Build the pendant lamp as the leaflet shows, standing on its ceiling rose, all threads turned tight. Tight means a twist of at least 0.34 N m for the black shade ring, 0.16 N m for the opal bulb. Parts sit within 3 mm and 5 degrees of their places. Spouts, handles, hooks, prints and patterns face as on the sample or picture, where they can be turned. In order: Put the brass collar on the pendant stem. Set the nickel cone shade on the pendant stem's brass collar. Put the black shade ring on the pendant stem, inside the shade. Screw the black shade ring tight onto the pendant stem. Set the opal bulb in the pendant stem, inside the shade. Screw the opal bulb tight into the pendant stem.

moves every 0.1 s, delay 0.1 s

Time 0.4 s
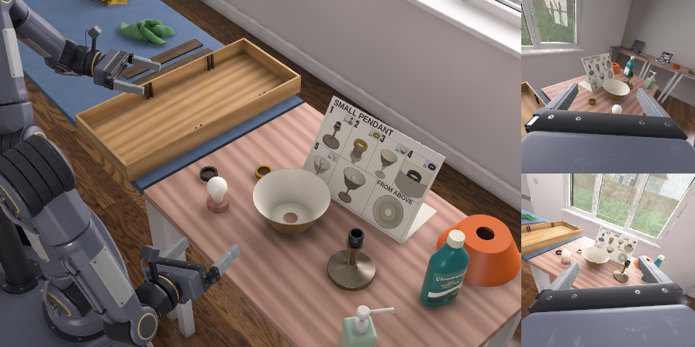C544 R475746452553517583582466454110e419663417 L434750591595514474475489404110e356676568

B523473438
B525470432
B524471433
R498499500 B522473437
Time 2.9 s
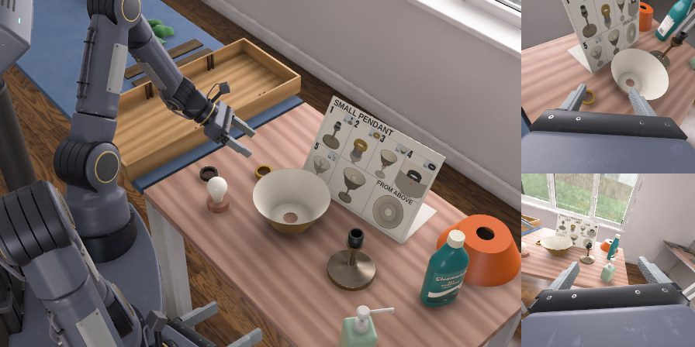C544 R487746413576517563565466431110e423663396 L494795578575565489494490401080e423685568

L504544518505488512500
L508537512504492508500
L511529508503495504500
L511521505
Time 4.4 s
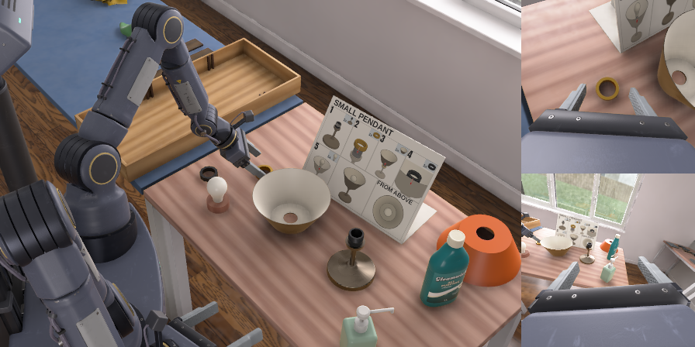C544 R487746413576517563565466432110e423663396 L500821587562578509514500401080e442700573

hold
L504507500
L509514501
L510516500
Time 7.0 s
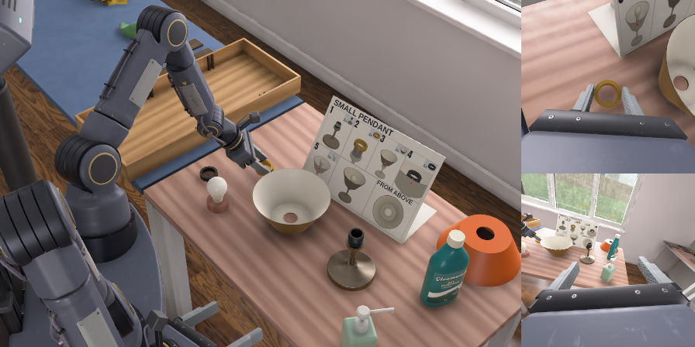C544 R487746413576517563565466432110e423663396 L504820587562578509514500401051e444702573

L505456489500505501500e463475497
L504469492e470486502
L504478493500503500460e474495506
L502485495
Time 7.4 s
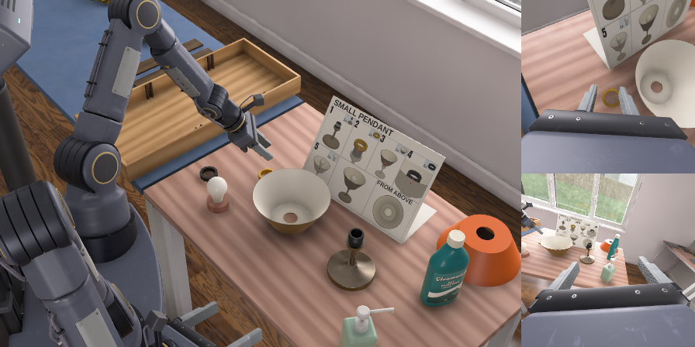C544 R487746413576517563565466432110e423663396 L506804583561579505509500400040e431691571

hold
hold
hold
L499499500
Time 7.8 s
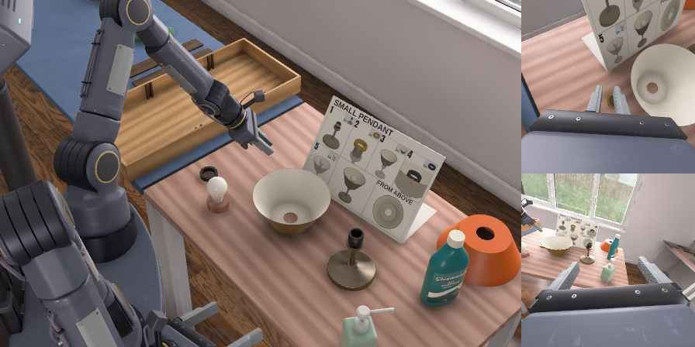C544 R487746413576517563565466432110e422663396 L506801582562579505507500400013e426691572

hold
L494501503500500500540
L485504508500500500540
L474511509500501500540e487504507
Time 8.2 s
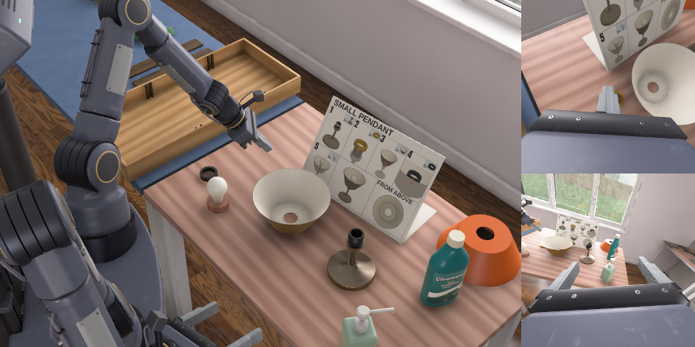C544 R487746413576517563565466432110e422663396 L505802583562579505507500400000e425691573

L466518505500502500540
L475523492500502500540e509505502
L496522475500502500540e535503492
L513522470500501500535
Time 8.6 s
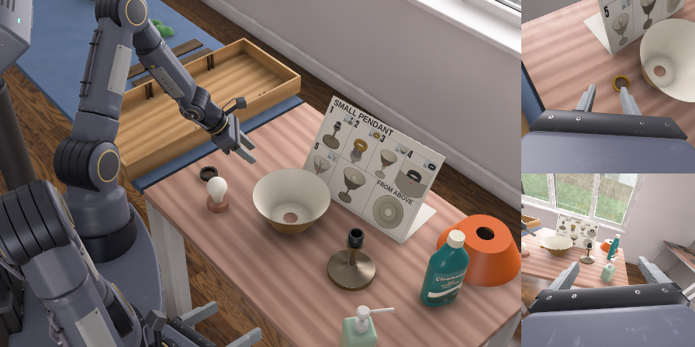C544 R487746413576517563565466432110e422663396 L495810583562579503505500400052e423693575

L518522478
L515521489
L511517496
L507511499
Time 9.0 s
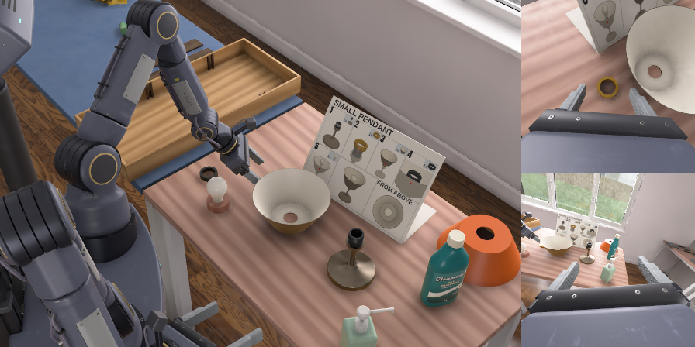C544 R487746413576517563565466431110e423663396 L501819575562579502504500400080e440697572

L503505500
L501501500
hold
hold
hold
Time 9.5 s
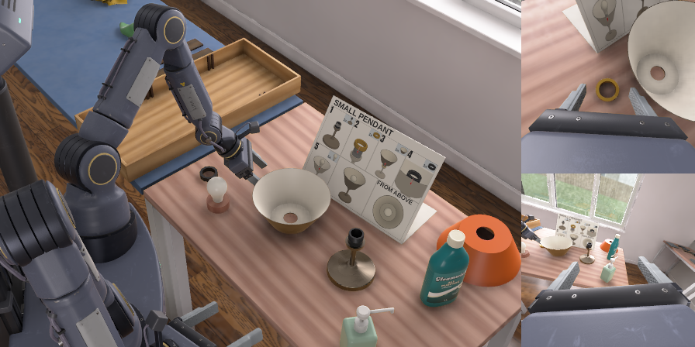C544 R487746413576517563565466432110e423663396 L503821575562579503504500400080e444700572

L503507500
L507514500
L508517500
L506512500
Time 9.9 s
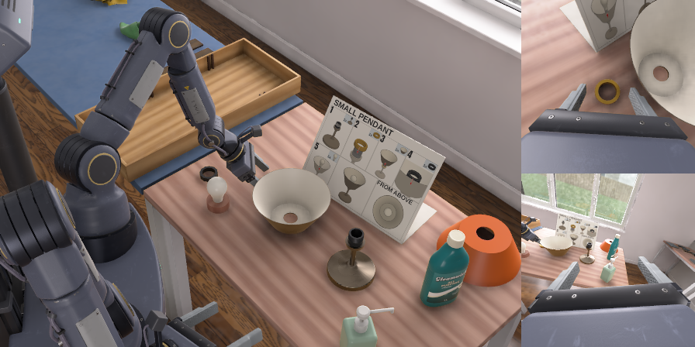C544 R487746413576517563565466431110e423663396 L505825575562579502504500400080e446703572

L503507500
L501501500501500499500
hold
L499499499500500500460
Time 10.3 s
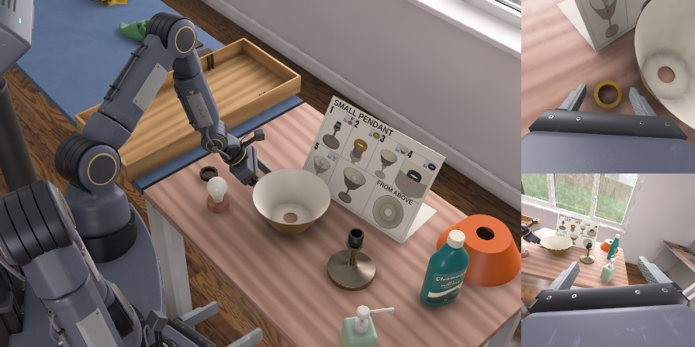C544 R487746413576517563565466432110e423663396 L506828575562578503504500400080e449706573

L499500499500500500460
L499499500500500500460
hold
L499499500500500500460
L500499499500500500460
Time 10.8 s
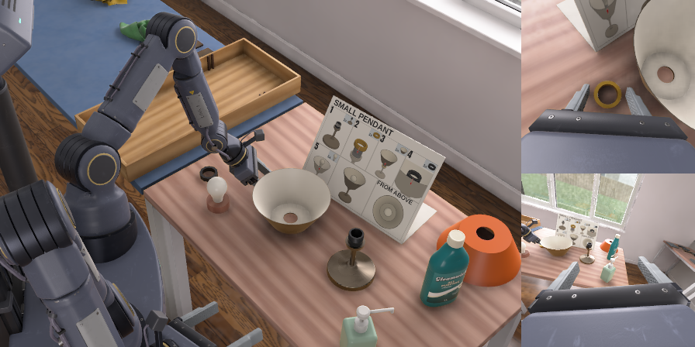C544 R487746413576517563565466432110e423663396 L506828575562578503504500400060e449706572

L500499499500500500490
L499499500500500500490
L499499500500500500490
hold
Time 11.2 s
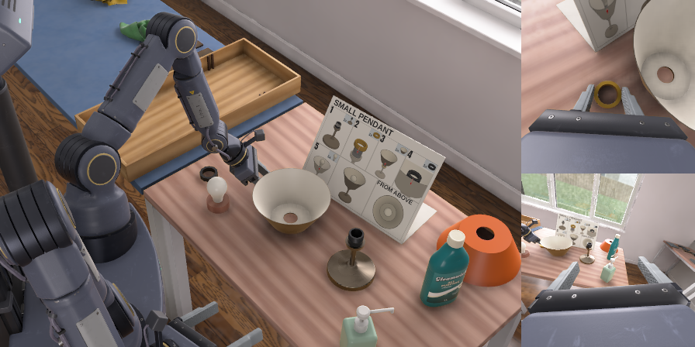C544 R487746413576517563565466432110e423663396 L506828575562578503504500400050e449706572

hold
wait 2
L497489502500501500500
L493479504499503500500
L488473503498505500500
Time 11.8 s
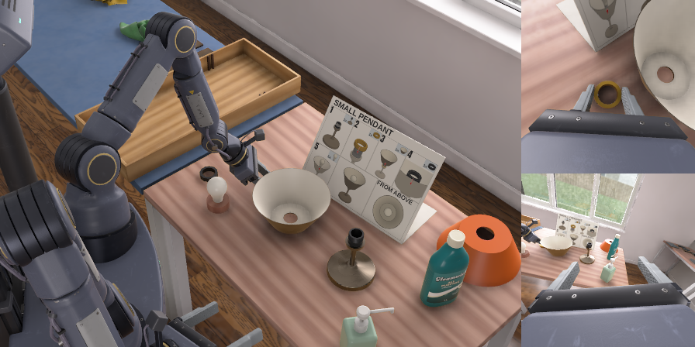C544 R488746413576517563565466432110e423663396 L506827575562579502504500400050e448705573

L483475501497506500500e453488515
L481476500498507500500e453490513
L480467498499508500500e464477496
L481453491499508500500e480459473
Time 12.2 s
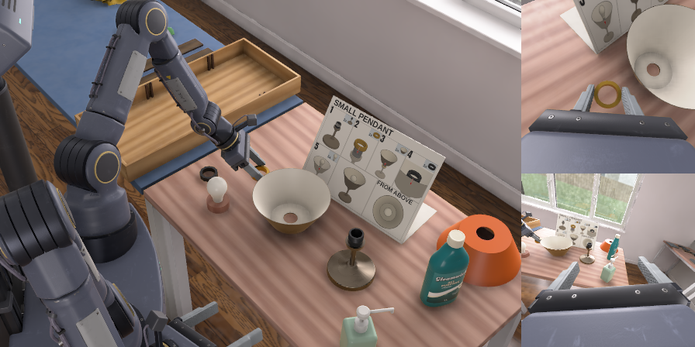C544 R487746413576517563565466432110e422664396 L500816576561579495496497400050e431699577

L481441484499508500500e484448456
L485438478499508500500e481450450
L494441472499508500500
L506447464499508500500
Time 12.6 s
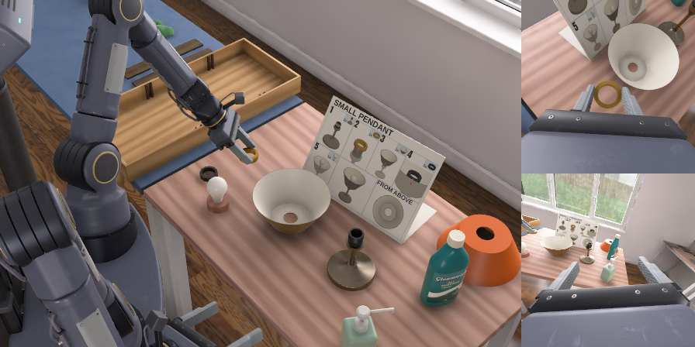C544 R487746413576517563564466431110e423663396 L493795571561579488485497401050e422680563

L521458456499507500500
L534474452500505500500
L543487450500504500500
L546497452501503499500
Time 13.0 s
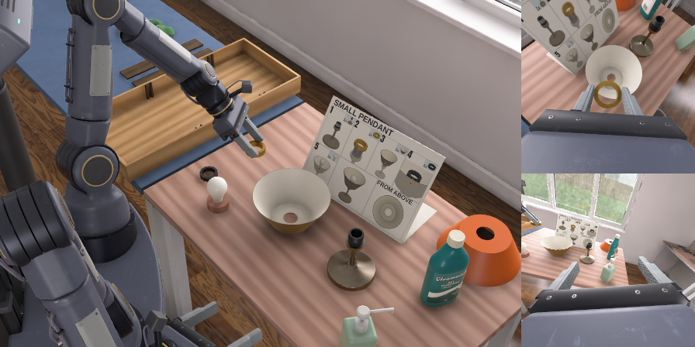C544 R487746412576517563564466431110e422663396 L502777552559579482475496403050e420671549

L548501453501502499500
L548502453501502499500
L549503452501502499500
L548503454501502499500
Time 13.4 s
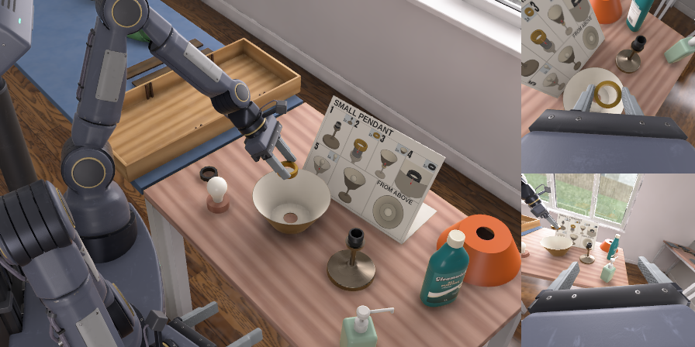C544 R487746413576517563564466431110e422663396 L519778535559579481472498404050e432673545

L549503453501502499500
L548503455501502499500
L546503456501502499500
L541504461
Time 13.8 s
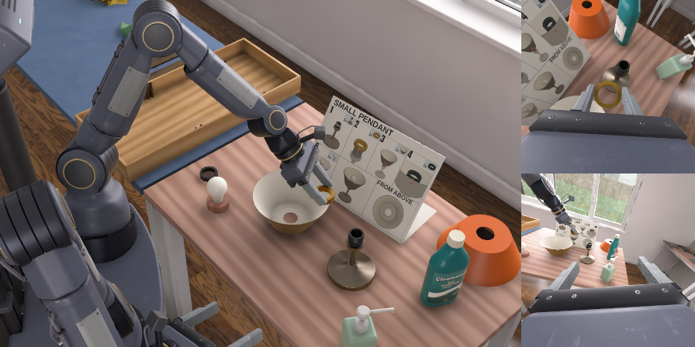C544 R487746412576517563564466431110e422663396 L539779515558579480469499405050e450677530

L531507470500501499500
L522512479500501499500
L512515490
L505515496
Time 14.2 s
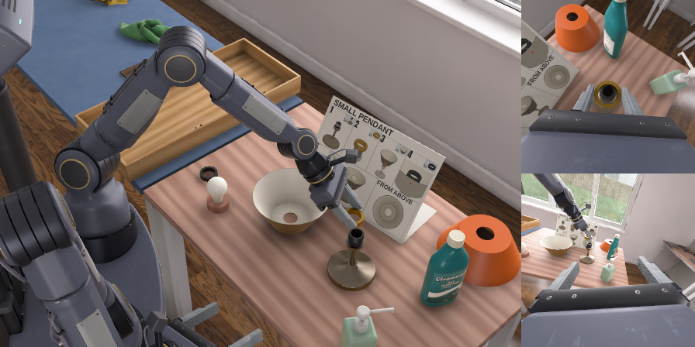C544 R487746412576517563564466431110e422663396 L553783501559578480467500406050e462683517

L501511499
L499507500
hold
hold
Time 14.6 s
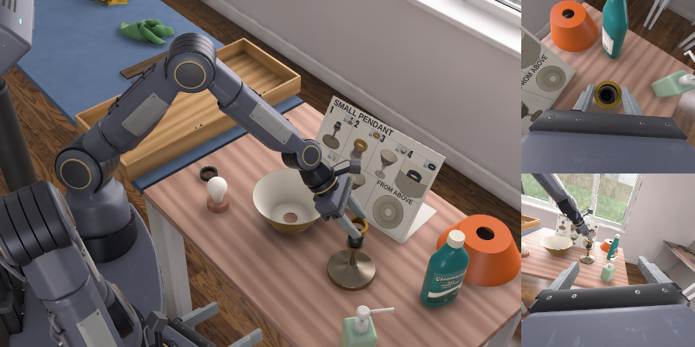C544 R487746412576517563565466431110e422663396 L555788500559578479467500406050e465686518

hold
hold
hold
L499499501
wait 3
L500503501
L501508502501500501500
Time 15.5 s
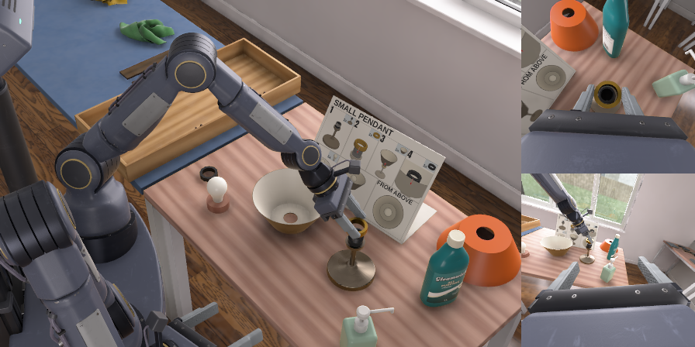C544 R487746412576517563565466431110e422663396 L555788500559578479467500406050e465687518

L501511501
L500511500
L499512501
L499514501
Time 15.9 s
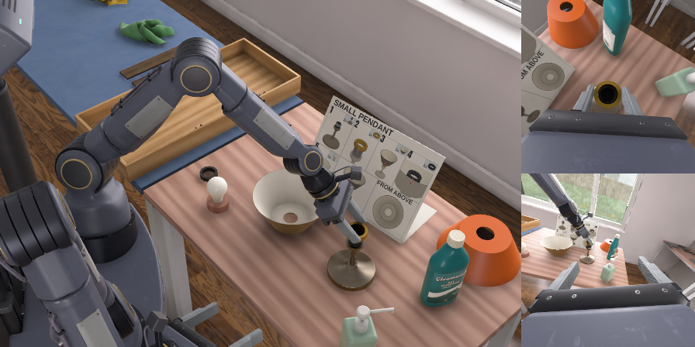C544 R487746412576517563565466431110e422663396 L555793501558579480467501406050e468689518

L499513501
L499511500
L499505500
hold
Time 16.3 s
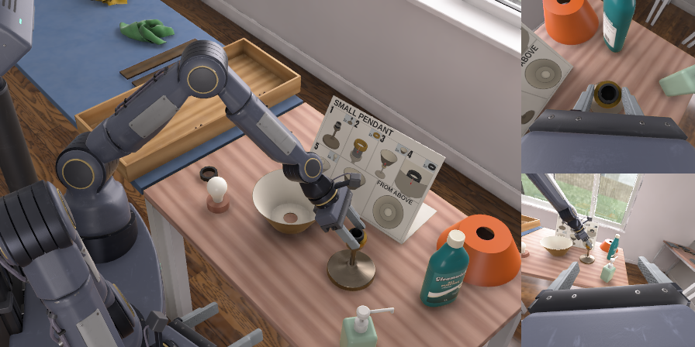C544 R487746412576517563565466431110e422663396 L555798501558579480467501406050e470693521

hold
hold
L499499500500500500516
hold
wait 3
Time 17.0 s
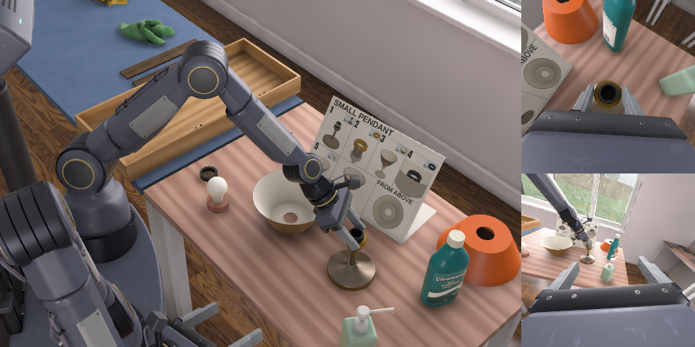C544 R487746412576517563565466431110e422663396 L555798501558579480467501406058e471693522

L499500501
L496494502
L492485503
L485476504501500500468
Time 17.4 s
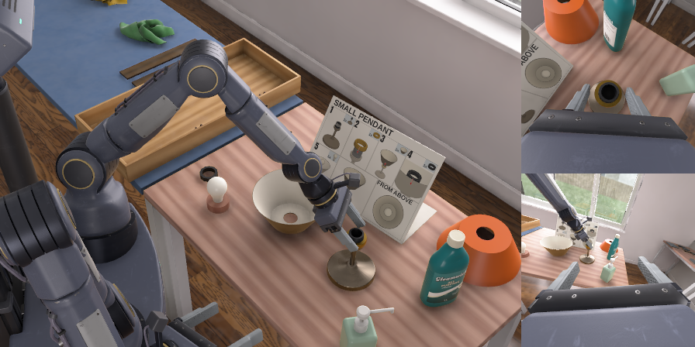C544 R488746412576517563565466431110e422663396 L555797501558579480467501406066e470692522

L476475507503499500500
L465483511508497500500
L453497515513495501500
L446509517517493502500
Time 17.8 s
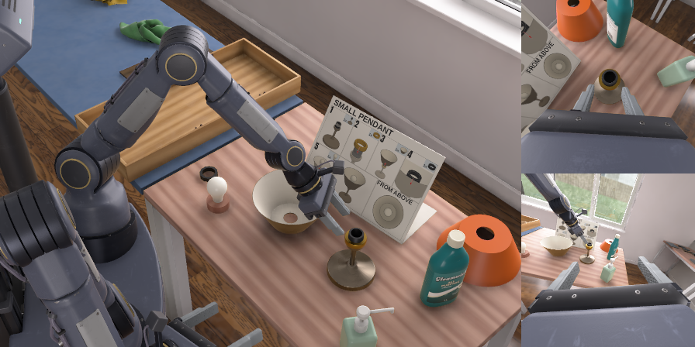C544 R487746412576517563565466431110e422663396 L544789505559580488469508405043e461683519

L444514518519492502500
L445514518519492502500e487494450
L443515518519492502500e489500447
L453516518517493502500
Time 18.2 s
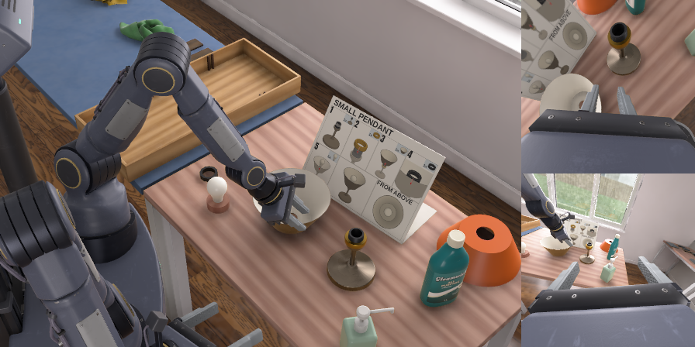C544 R487746412576517563565466431110e422663396 L521794512557581514479531407034e453677504

L466519518514495502500
L481519516510496502500
L494517512
L501511506
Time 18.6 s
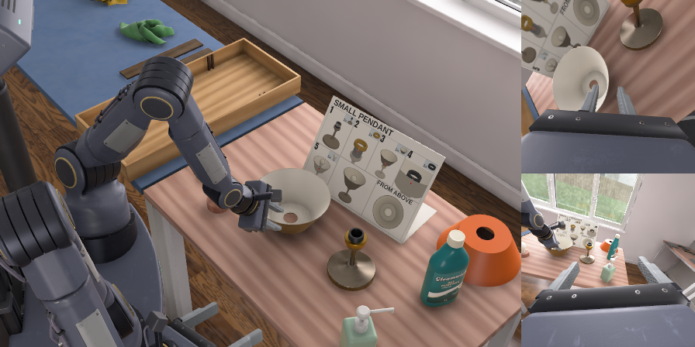C544 R487746412576517563565466431110e422663396 L510802518554578532484547413034e455681490

L502505503
hold
hold
hold
L503506502
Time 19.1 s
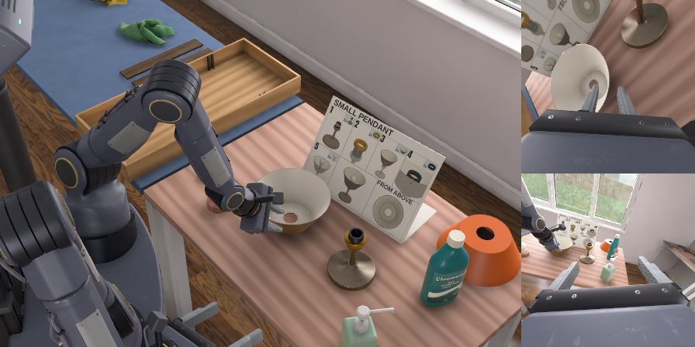C544 R487746412576517563565466431110e422663396 L511804519553578532484547413034e458683491

L507513505
L510517506501500500500
L510515506501500499495
L508513505
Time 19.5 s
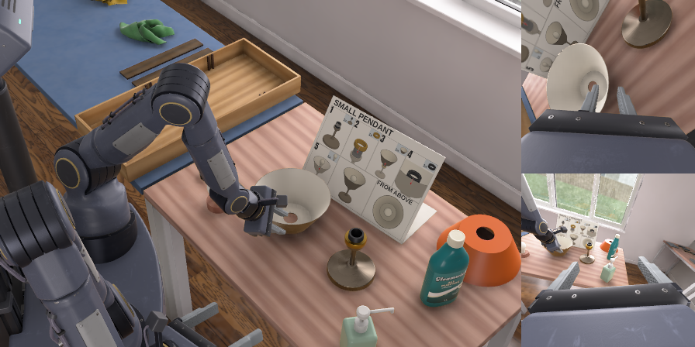C544 R487746412576517563565466431110e422663396 L513808521553578533484547413034e463687493

L506511505
L506509504
L505508504500500500495
hold
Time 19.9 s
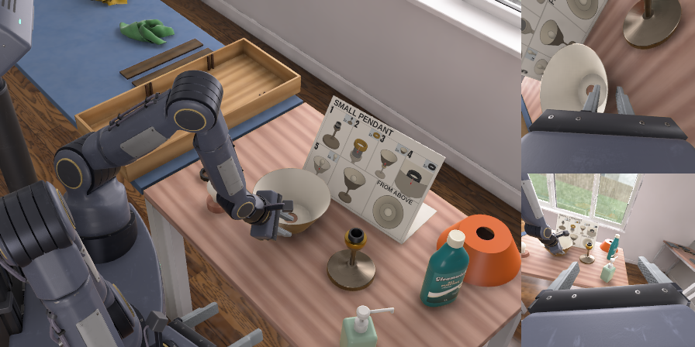C544 R487746412576517563565466431110e422663396 L517814523554578533485548413029e468692495

L500501501500500500495
hold
L499499500500500500495
hold
